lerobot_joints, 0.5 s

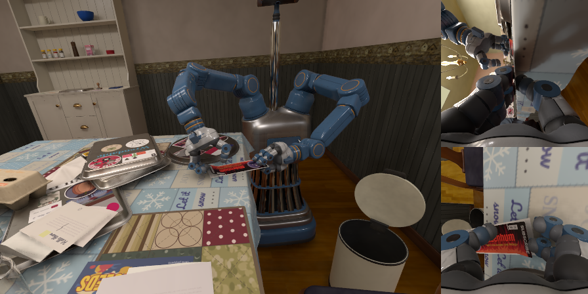R joints 53 57 53 64 143 -56 -91, 612 -389 800, 37 37 -85, -10 -90 -43, 46, tips 0 -35 108, 15 33 109, -23 32 109. L joints 11 87 37 80 84 32 -170, 557 -225 762, 28 -96 -3, -1 3 -100, 0, tips 0 10 115, 15 -7 119, -15 -7 119. Torso joints 25. Camera 1192 -394 1092, -92 5 -38, 8 99 -6
{"right_j1.pos": 53.0, "right_j2.pos": 56.5, "right_j3.pos": 53.5, "right_j4.pos": 64.2, "right_j5.pos": 142.7, "right_j6.pos": -56.5, "right_j7.pos": -90.9, "right_grip.pos": 40, "right_thumb_x.pos": 0.0, "right_thumb_y.pos": -35.4, "right_thumb_z.pos": 108.2, "right_index_x.pos": 15.3, "right_index_y.pos": 33.4, "right_index_z.pos": 109.1, "right_middle_x.pos": -23.2, "right_middle_y.pos": 32.1, "right_middle_z.pos": 108.7, "left_j1.pos": 10.6, "left_j2.pos": 86.7, "left_j3.pos": 36.7, "left_j4.pos": 80.1, "left_j5.pos": 84.2, "left_j6.pos": 31.7, "left_j7.pos": -170.1, "left_grip.pos": 0, "left_thumb_x.pos": 0.0, "left_thumb_y.pos": 10.2, "left_thumb_z.pos": 114.7, "left_index_x.pos": 15.2, "left_index_y.pos": -7.1, "left_index_z.pos": 119.3, "left_middle_x.pos": -15.2, "left_middle_y.pos": -7.3, "left_middle_z.pos": 119.3, "t1.pos": 24.5}

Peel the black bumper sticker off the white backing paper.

{"right_j1.pos": 55.3, "right_j2.pos": 51.6, "right_j3.pos": 52.9, "right_j4.pos": 75.9, "right_j5.pos": 137.5, "right_j6.pos": -46.0, "right_j7.pos": -90.7, "right_grip.pos": 39, "right_thumb_x.pos": 0.0, "right_thumb_y.pos": -35.5, "right_thumb_z.pos": 108.1, "right_index_x.pos": 15.3, "right_index_y.pos": 32.8, "right_index_z.pos": 109.3, "right_middle_x.pos": -20.8, "right_middle_y.pos": 31.0, "right_middle_z.pos": 108.9, "left_j1.pos": 10.2, "left_j2.pos": 86.9, "left_j3.pos": 36.8, "left_j4.pos": 79.8, "left_j5.pos": 84.2, "left_j6.pos": 31.5, "left_j7.pos": -170.0, "left_grip.pos": 0, "left_thumb_x.pos": 0.0, "left_thumb_y.pos": -3.6, "left_thumb_z.pos": 105.3, "left_index_x.pos": 15.2, "left_index_y.pos": 4.9, "left_index_z.pos": 112.3, "left_middle_x.pos": -15.2, "left_middle_y.pos": 4.9, "left_middle_z.pos": 112.1, "t1.pos": 24.6}
